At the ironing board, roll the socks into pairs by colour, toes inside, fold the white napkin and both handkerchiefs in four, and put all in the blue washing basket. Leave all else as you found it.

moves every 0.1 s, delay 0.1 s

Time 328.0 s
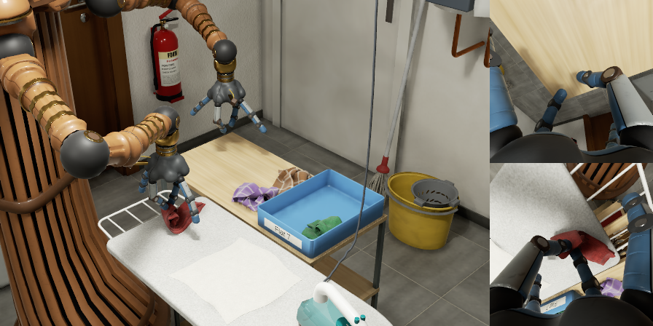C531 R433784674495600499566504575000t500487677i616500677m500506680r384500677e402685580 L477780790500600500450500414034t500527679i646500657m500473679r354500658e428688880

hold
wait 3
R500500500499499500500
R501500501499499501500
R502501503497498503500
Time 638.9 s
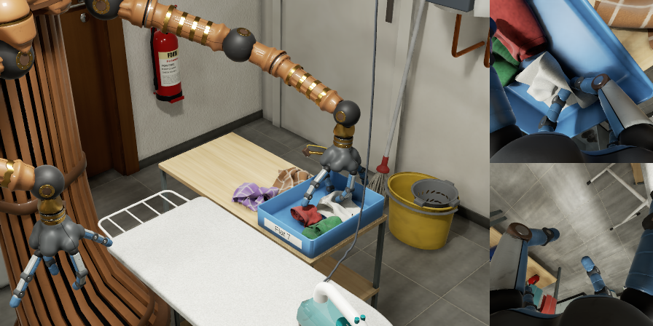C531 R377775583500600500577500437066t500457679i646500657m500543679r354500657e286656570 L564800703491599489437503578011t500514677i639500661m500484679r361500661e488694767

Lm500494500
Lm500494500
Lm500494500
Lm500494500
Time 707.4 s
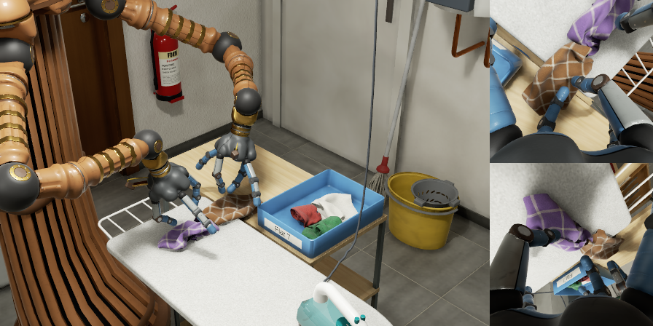C531 R446782661526594522572466561060t500460679i646500657m500540679r354500657e364696566 L477783693474594478429466439011t500513679i639500661m500482680r360500660e476714811

hold
hold
R499500501500501500500 L499500500
R498501501499503501500 L498501500
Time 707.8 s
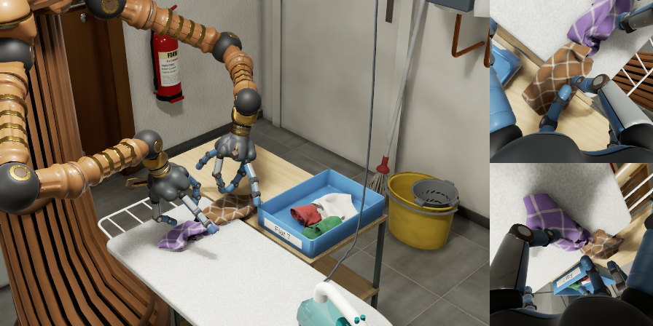C531 R446783661526594522572466561060t500460679i646500657m500540679r354500657e364696566 L477783693474594478429466439006t500513679i639500661m500488679r360500660e476714811

R497503501498507503500 L497503499
R497504501497510505500 L496506498
R498507500496512506500 L496509497
R498510500496513506500 L495511496
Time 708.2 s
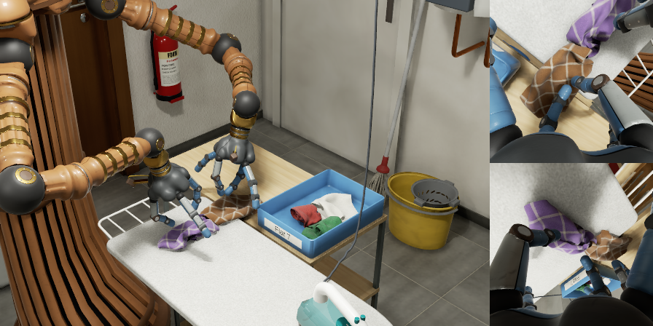C531 R445785660522596515582474551060t500460679i646500657m500540679r354500657e367700568 L475786691474594478429466439006t500513679i639500661m500488679r360500660e476715810

R498512501496514506500 L494513496
R498513501496514507500 L494514496
R499514502496512507500 L495516496e498506493
R500516502497511506500 L495518496e498506493
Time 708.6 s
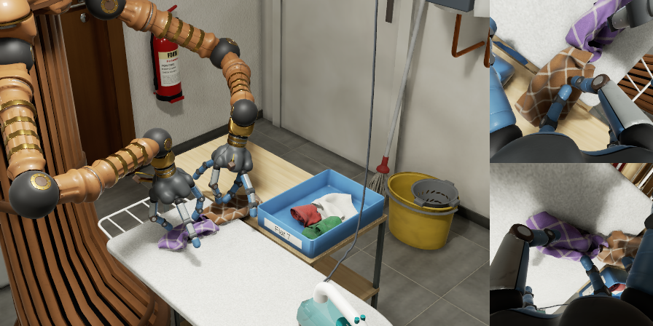C531 R444791660514599506593485534060t500460679i646500657m500540679r354500657e373706573 L473793689474594478429466439006t500513679i639500661m500488679r360500660e474719807

R500517501497509505500 L495518496e497508493
R500516500498507504500 L495517496e496508494
R500511501499505503500 L496512498
R499506501499503502500 L497507499
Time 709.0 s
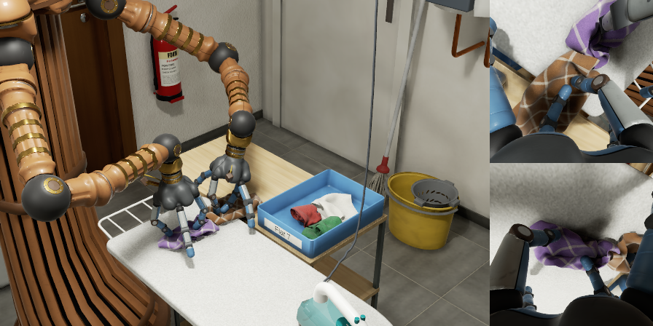C531 R444798660508600502597492523060t500460679i646500657m500540679r354500657e377711577 L472800687474594478429466439004t500513679i639500661m500490678r360500660e473721805

R499503501 L498504500
hold
hold
hold
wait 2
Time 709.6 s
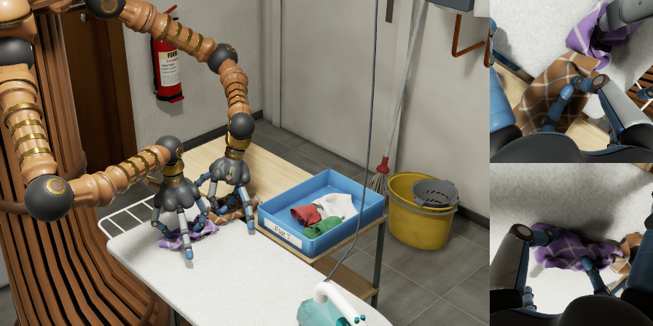C531 R444799661507600502597493522060t500460679i646500657m500540679r354500657e377712577 L472801687474594478429466439001t500513679i639500661m500492676r360500660e473722805

R499499499
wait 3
Rt500508502m500494501
hold
Rt500509502m500494501
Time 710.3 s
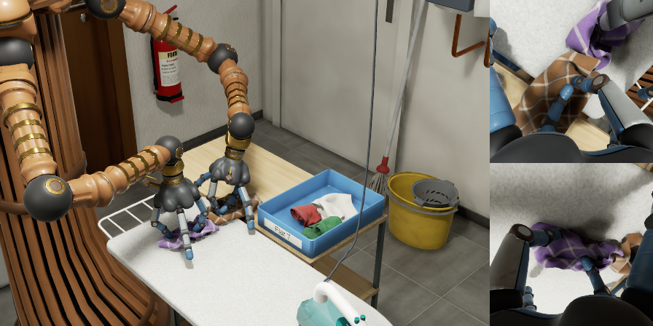C531 R444799660507600502597493522055t500464680i646500657m500538680r354500657e377711577 L472801687474594478429466439001t500513679i639500661m500492676r360500660e473722805

Rt500509501m500494501
Rt500509501m500494501
Rt500509500m500494500
Rt500509499m500494500
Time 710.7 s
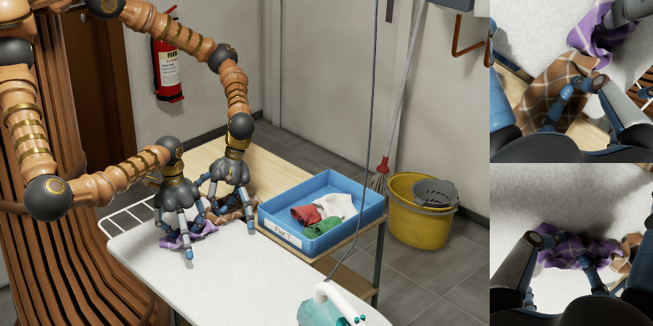C531 R444799660507600502597493522037t500475682i646500657m500531681r354500657e377711577 L472801687474594478429466439001t500513679i639500661m500492676r360500660e473722805

Rt500512498m500494500
Rt500513497m500494500
Rt500510497m500494500
Rm500494500
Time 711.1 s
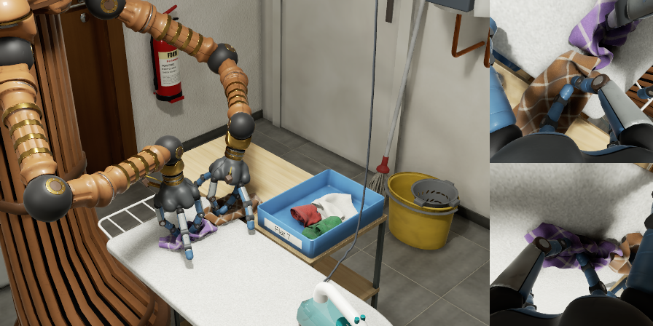C531 R444799660507600502597493522016t500489679i646500657m500525682r354500657e377711577 L472801687474594478429466439001t500513679i639500661m500492676r360500660e473722805

Rm500493499
Rm500491497
Rm500490496
Rm500490496
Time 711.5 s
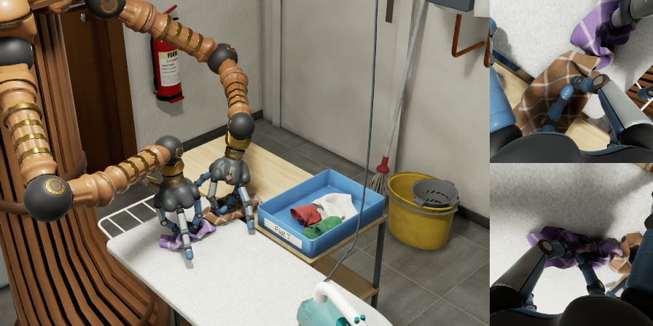C531 R444799660507600502597493522006t500492678i646500657m500517680r354500657e377711577 L472801687474594478429466439001t500513679i639500661m500492676r360500660e473722805

Rm500491496
Rm500492497
Rm500493497
hold
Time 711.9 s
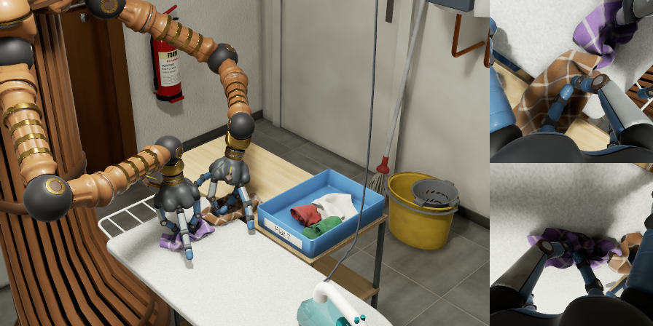C531 R444799660507600502597493522001t500491679i646500657m500511679r354500657e377711577 L472801687474594478429466439001t500513679i639500661m500492676r360500660e473722805

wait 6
R498498499500501499500
R497497498
R494495495500500499500
R492493493501500498500
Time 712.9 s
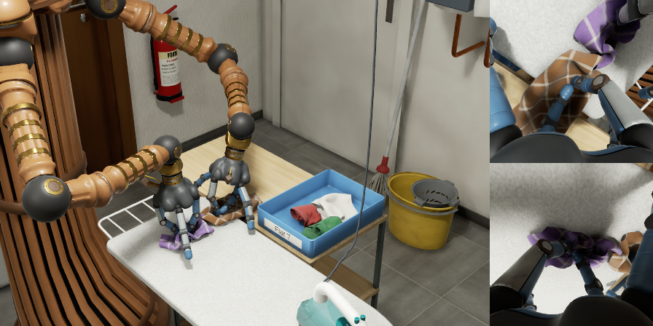C531 R443798659508600501597492521000t500491679i646500657m500511678r354500657e375711576 L472801687474594478429466439001t500513679i639500661m500492676r360500660e473722805

R490491491501500497500 L498501500
R488491490501500496500
R487492489501500496500e480491489
R487492489501500497500
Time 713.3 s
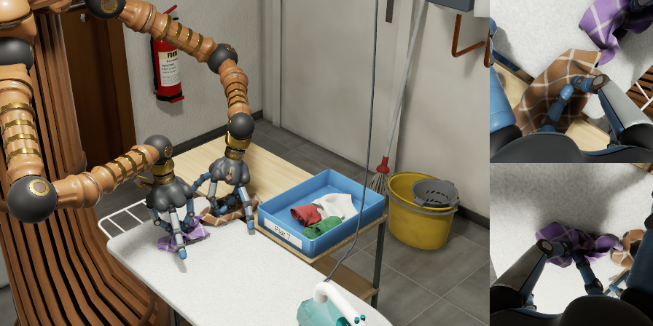C531 R439794655513599503597487521000t500491679i646500657m500511678r354500657e366708571 L471801687474594478429466439001t500513679i639500661m500492676r360500660e473722805

R487493489500500497500
R488493489500500497500
R489494490501500497500
R490496491501500497500
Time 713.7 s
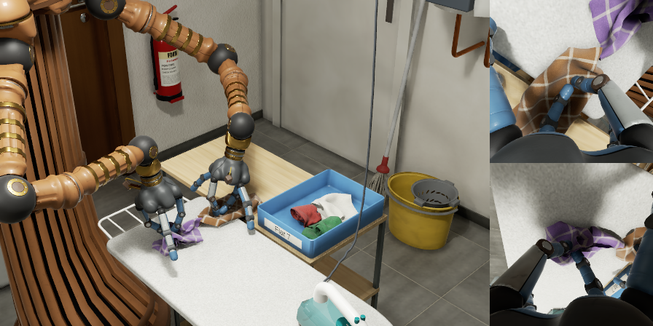C531 R434791650518598504596482521000t500491679i646500657m500511678r354500657e355705567 L471801687474594478429466439001t500513679i639500661m500492676r360500660e473722805

R492497494
R495498497
hold
hold
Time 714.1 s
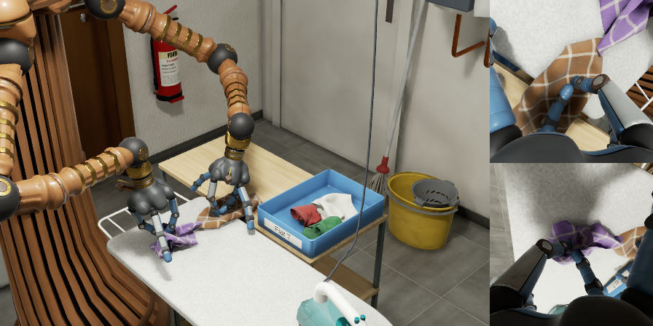C531 R431790648520598505596479521000t500491679i646500657m500511678r354500657e351704566 L471801687474594478429466439001t500513679i639500661m500492676r360500660e473722805

hold
R499499501
R499499501500500499500t500508495m500490494
hold
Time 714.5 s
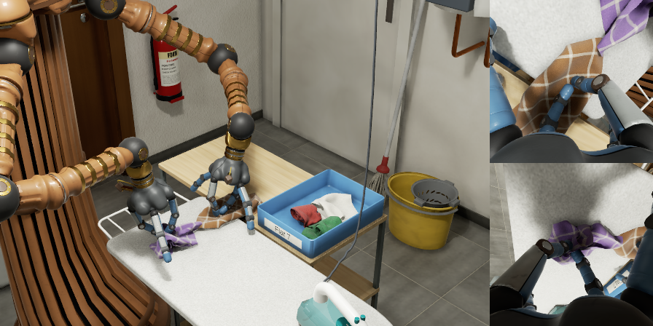C531 R431790648520598505596479521000t500491679i646500657m500511678r354500657e351704566 L471801687474594478429466439000t500513679i639500661m500493676r360500660e473722805

hold
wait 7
R498499499
R497499498
R496498497
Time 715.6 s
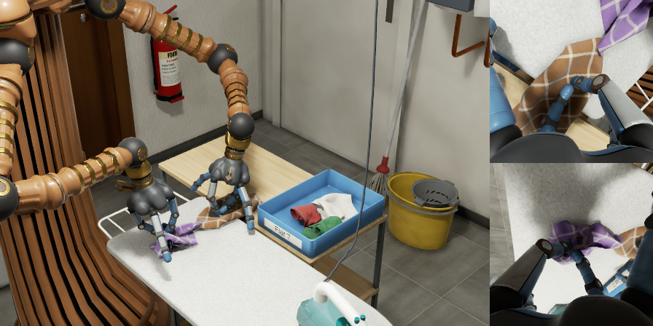C531 R431790647521598504595479521000t500491678i646500657m500511678r354500657e350703566 L471801687474594478429466439000t500513679i639500661m500493676r360500660e473722805

R494498495500500499500
R493498493
R492497492500500499500
R492497492500500499500
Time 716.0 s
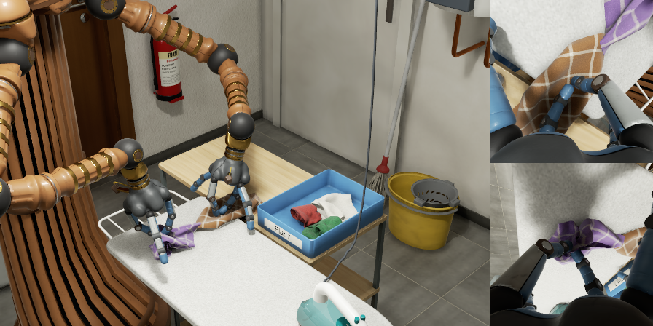C531 R429790645522597505595478521000t500491678i646500657m500511678r354500657e344701565 L471801687474594478429466439000t500513679i639500661m500493676r360500660e473722805

R493497492500500499500
R493497493
R493498494501500499500
R495499496
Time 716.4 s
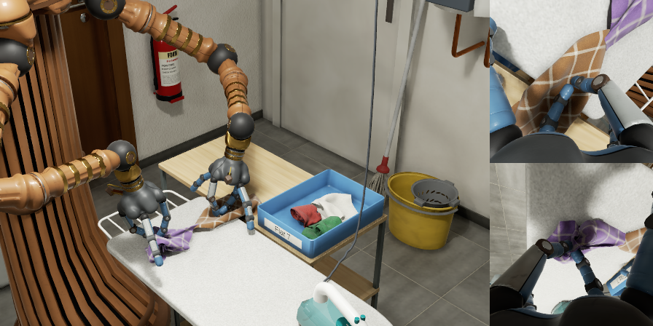C531 R426788641523597505595476521000t500491678i646500657m500511678r354500657e338699564 L471801687474594478429466439000t500513679i639500661m500493676r360500660e473722805

R497499497
hold
hold
R499499501
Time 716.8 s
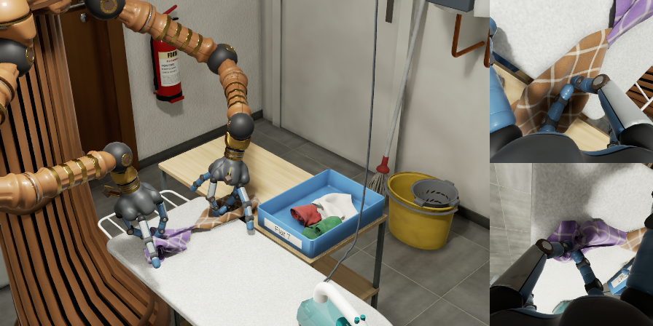C531 R425788640524597506595476521000t500491678i646500657m500511678r354500657e337698563 L471801687474594478429466439000t500513679i639500661m500493676r360500660e473722805

hold
hold
L500502501501500499500
L500504501502500498500
R498499499 L499505501502500497500
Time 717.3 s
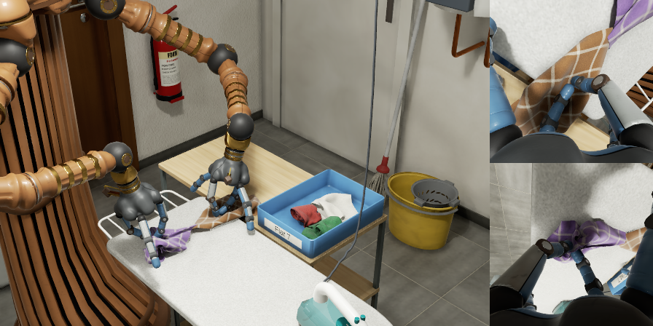C531 R425788640524597506595476521000t500491678i646500657m500511678r354500657e337698563 L471801687475595479428468438000t500513679i639500661m500495675r360500660e473722804

R497499498 L499504501502500497500
R496498497
R496498496
R495498495
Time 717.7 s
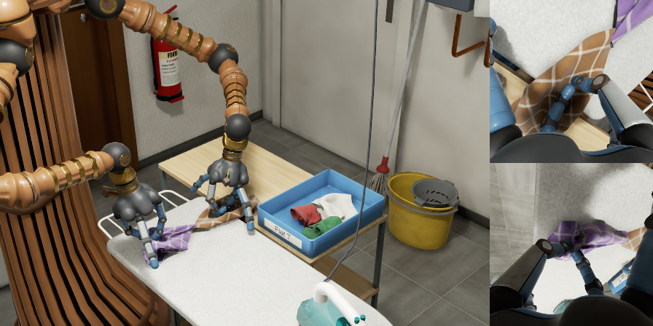C531 R424788638524597506595476521000t500491678i646500657m500511678r354500657e335697563 L472801687478596481427470438000t500513679i639500661m500496674r360500660e474721804

R494498494
R494497494
R494497494
R495497494e496491497
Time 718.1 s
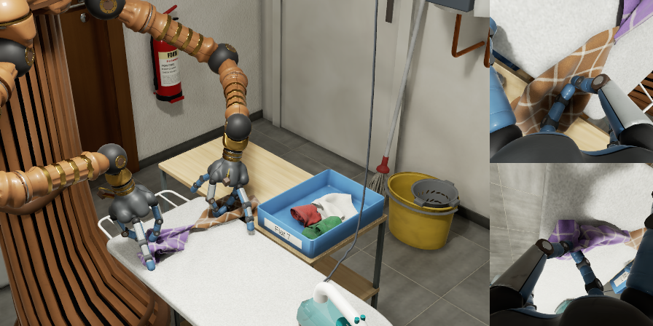C531 R421787636524597506595476521000t500491678i646500657m501511678r354500657e331694562 L472801687478595480427470438000t500513679i639500661m500496674r360500660e473721804

R495498495m499489493
R496498497
hold
hold
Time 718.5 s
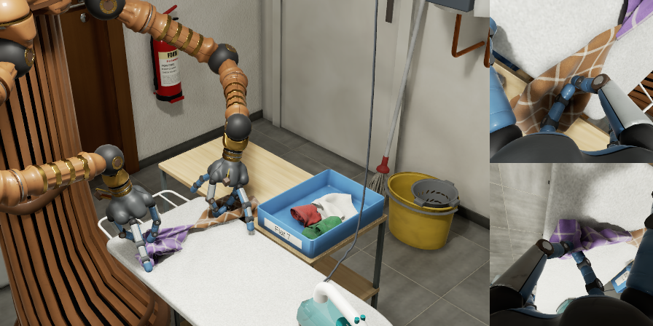C531 R420787634524597506595475521001t500492678i646500657m501513679r354500657e329692562 L471801687478595480427470438000t500513679i639500661m500496674r360500660e474722804

R499499500499500500500
hold
hold
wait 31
L499504502502500498500
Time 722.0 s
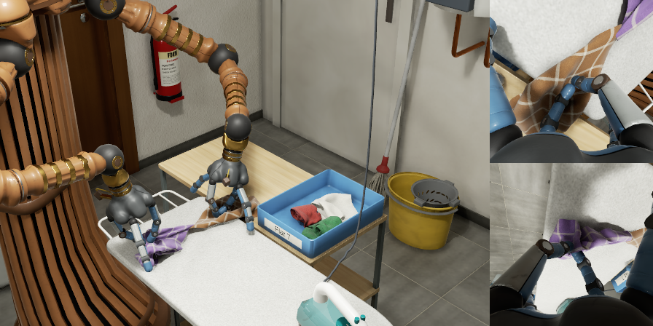C531 R420787634524597505595475521001t500492678i646500657m501513679r354500657e329693562 L471801687478595480427470438000t500513679i639500661m500496674r360500660e473722804

R498499499 L499505501503500497500
R498499498 L499506501503500497500
R498499497 L499507502503500497500
R497499495 Lt500499500
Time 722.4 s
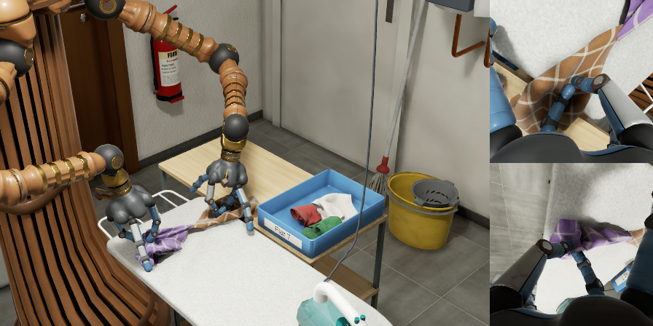C531 R420787634524597505595475521001t500492678i646500657m501513679r354500657e329692562 L471801687480597483426474437000t500513679i639500661m500496674r360500660e475721802

R496498494 L500508502
R496498493 Lt500498500
R497498494m498487492
R497498493 Lt500497500
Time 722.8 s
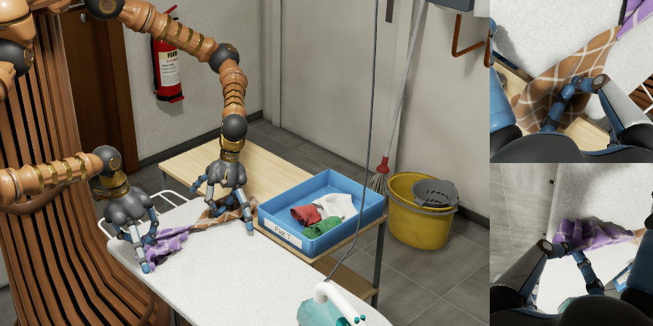C531 R419786631524597505595475521000t500494677i646500657m502513679r354500657e326690562 L471801687481597483426475437000t500513679i639500661m500496675r360500660e475721802

R496498493
R496498493
R496498494
R497498496m497487493 Lt500499499
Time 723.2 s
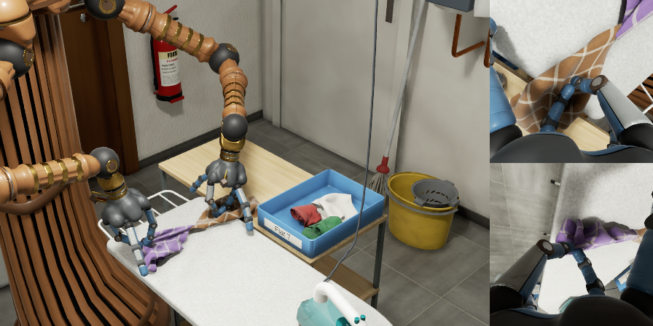C531 R418786629525597506594475521000t500495676i646500657m505513678r354500657e324688561 L471801687481597483426474437000t500512680i639500661m500495675r360500660e475721802

Rm497489494 Lt500499498
Lt500500498
Lt500500498
hold
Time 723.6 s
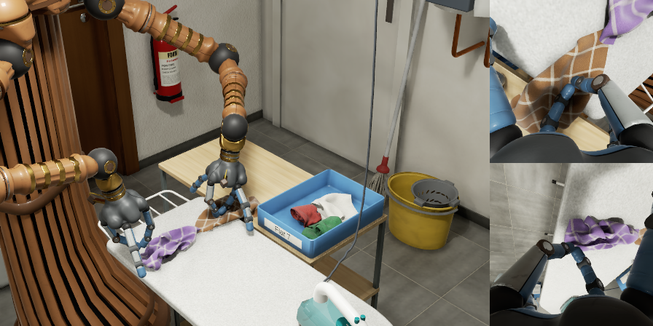C531 R417786627524597505595476521000t500495676i646500657m503509677r354500657e323687561 L471801687481597484426475437000t500513678i639500661m500496674r360500660e475721802

Lt500498500
R501500502 Lt500496501
Lt500492500
Lt500492499
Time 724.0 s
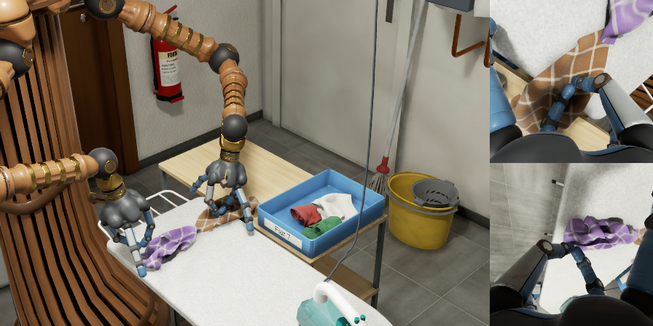C531 R417786628524597505595476521000t500495676i646500657m503509677r354500657e324688561 L471801687481597483426475437000t500512679i639500661m500495675r360500660e475721802

Lt500494499
Lt500497498
Lt500499497
R501498503 Lt500504499
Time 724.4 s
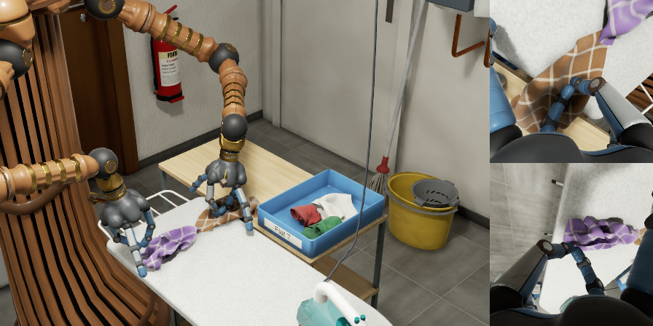C531 R417786628524597505595476521000t500495676i646500657m503509677r354500657e324688561 L471801687481597483426475437000t500511679i639500661m500495675r360500660e475721802

R504498506 Lt500506499
R508497510500501499500 Lt500504498
R513496516500502498500 Lt500502499
R517495521500502498500 Lt500498501
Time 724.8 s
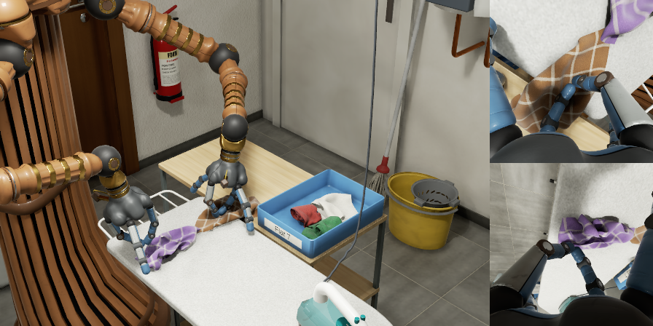C531 R421785632525597505595474520000t500495676i646500657m503509677r354500657e328691562 L472802687481597484426475437000t500516677i639500661m500498673r360500660e475721802

R520496525501502498500 Lt500497502
R522497527501502498500 Lt500494501
R522498527500502497500e534519508 Lt500493500
R522499527500502497500e533520510 Lt500493500
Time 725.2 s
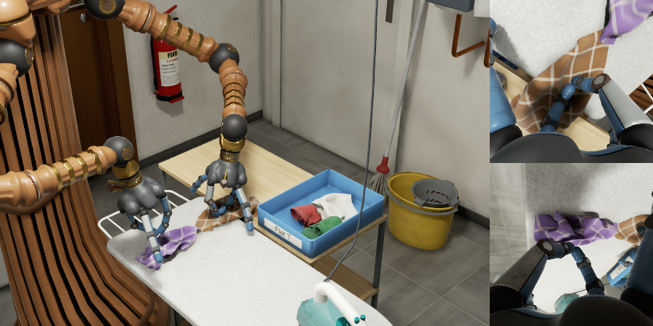C531 R431784643528596505594471516000t500495676i646500657m503509677r354500657e341700564 L471801687481597483426475437000t500512679i639500661m500495675r360500660e475720802

R522499528500503497500e531522511 Lt500493499
R522501528500503497500 Lt500496499
R523504528500502497500 Lt500499498
R523507529500502497500 Lt500505499
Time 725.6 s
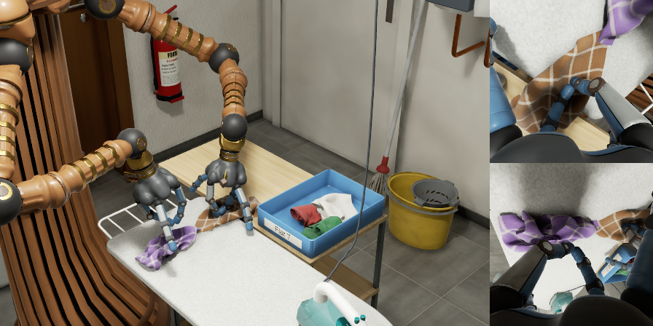C531 R441784655532595504594467512000t500495676i646500657m503509677r354500657e355710570 L471801687481597483426474437000t500510680i639500661m500494675r360500660e475720802

R522510528500502496500 Lt500508500
R520512526501502496500 Lt500507500
R517514522501502497500
R513518518500501498500 Lt500502501
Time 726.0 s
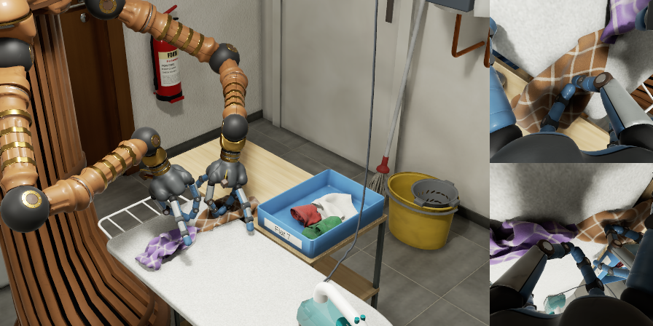C531 R451790666536593504593464509000t500495676i646500657m503509677r354500657e365720578 L472802687481597484426475437000t500515678i639500661m500497673r360500660e475721802

R508522512e510511511 Lt500498502
R504520506500500500500 Lt500493501
R500513501500500502500
R499507499500500502500 Lt500493500
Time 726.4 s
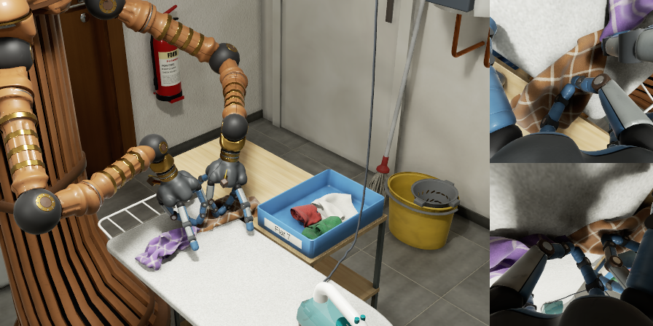C531 R453798669535594503593465509000t500495676i646500657m503509677r354500657e368724582 L471801687481597483426475437000t500512679i639500661m500495675r360500660e475720802

Lt500494499
Lt500496498
Lt500498497
Lt500506500
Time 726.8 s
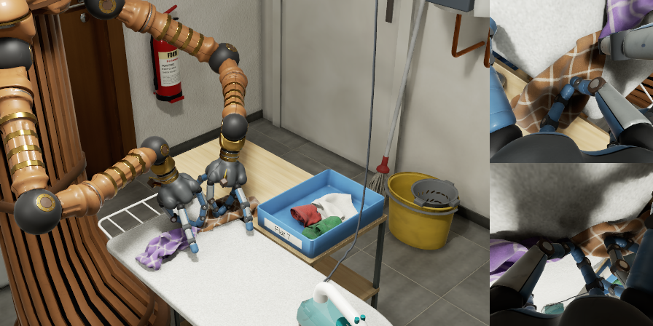C531 R453799668535594503593465509000t500495676i646500657m503509677r354500657e368724582 L471801687481597483426474437000t500511680i639500661m500494675r360500660e475720802

Lt500508500
R499500500 Lt500507500
hold
R499500500 Lt500501501
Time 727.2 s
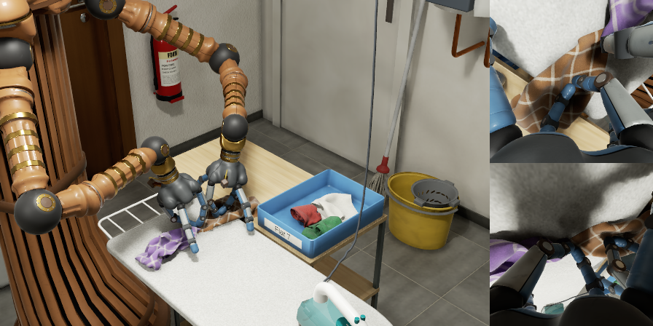C531 R453799668535594503593465509000t500495676i646500657m503509677r354500657e368724582 L472802687481597484426475437000t500516677i639500661m500498673r360500660e475721802

Lt500496502
Lt500493501
Lt500493500
R500500500500500501500 Lt500493499
R500502499500500502500
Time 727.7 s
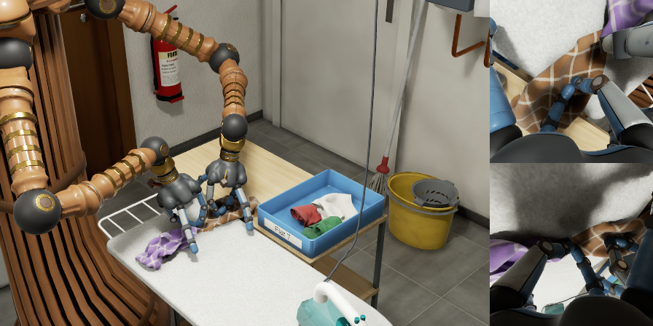C531 R453799668535594503593465509000t500495676i646500657m503509677r354500657e368724582 L471801687481597483426475437000t500511679i639500661m500495675r360500660e475720802

R501503498499500504500 Lt500496499
R501504498499500505500 Lt500498498
R501506499500500504500 Lt500502498
R500507499500500503500 Lt500508500
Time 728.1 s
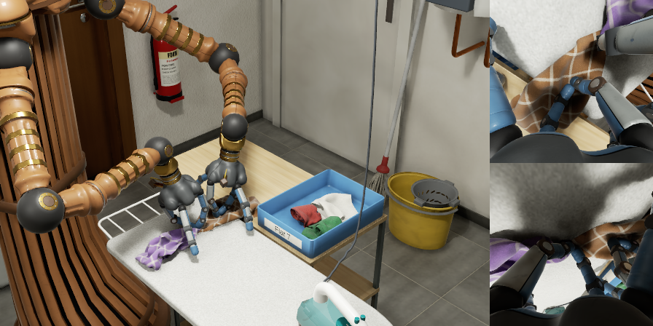C531 R453801667529596503595471509000t500495676i646500657m503509677r354500657e371723582 L471801687481597483426474437000t500511680i639500661m500495675r360500660e475720802

R499507499499500503500 Lt500508500
R498507497 Lt500505500
R497507496 Lt500501501
R496507494 Lt500497502
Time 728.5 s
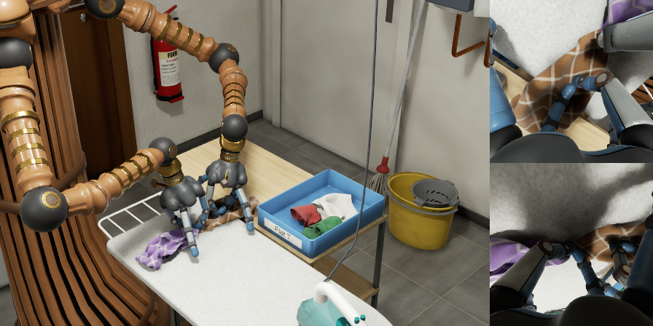C531 R453801667527596503596473509000t500497674i646500657m503511677r354500657e371723582 L472802687481597483426475437000t500516677i639500661m500498673r360500660e475721802

R495507493 Lt500493501
R494506493 Lt500493500
R494506493 Lt500493500
R494506493 Lt500493499
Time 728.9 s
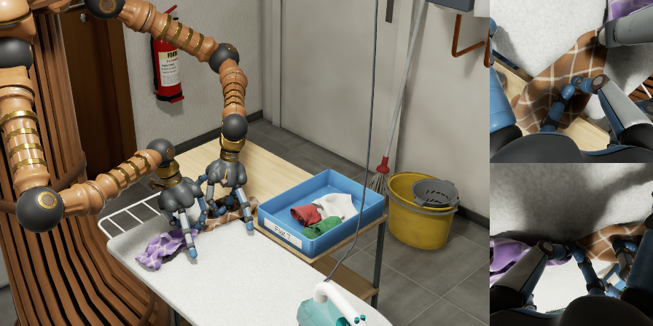C531 R451801665527596503596473509000t500498674i646500657m504511677r354500657e369723581 L471801687481597483426474437000t500512679i639500661m500495675r360500660e475721802

R494506493 Lt500495498
R494506493 Lt500498497
R494506494 Lt500505499
R494506494 Lt500508500
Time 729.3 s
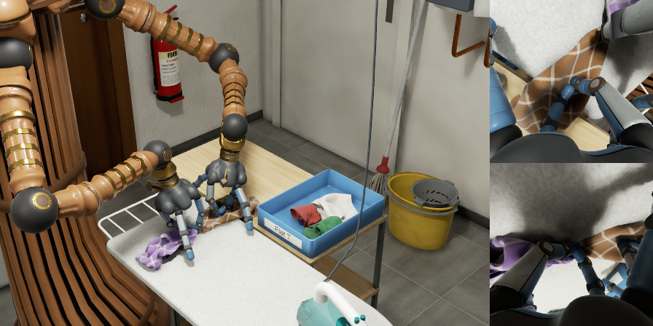C531 R449801663527596503596473509000t500498674i646500657m504511677r354500657e367722580 L471801687481597483426474437000t500511679i639500661m500495675r360500660e475721802

R494506493 Lt500507500
R493506492m495488493
R493506492 Lt500501501
R493506492 Lt500496502
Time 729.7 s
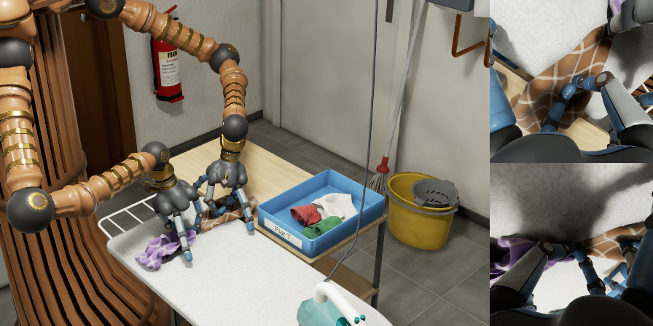C531 R448801662527596503596472509000t500498674i646500657m507513678r354500657e364721579 L472802687481597483426475437000t500516678i639500661m500498673r360500660e475721802

R492506492m493488493 Lt500493501
R492506492m492488494 Lt500493500
R493506493m491488494 Lt500492499
R495506494
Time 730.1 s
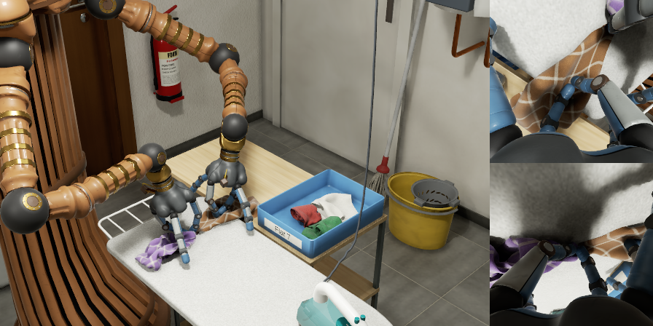C531 R446801660528596503596472509000t500499674i646500657m511517679r354500657e362720577 L471801687481597483426474437000t500512680i639500661m500495675r360500660e475721802

R496506495m490486493 Lt500495498
Lt500498497
Lt500505499
Lt500508500
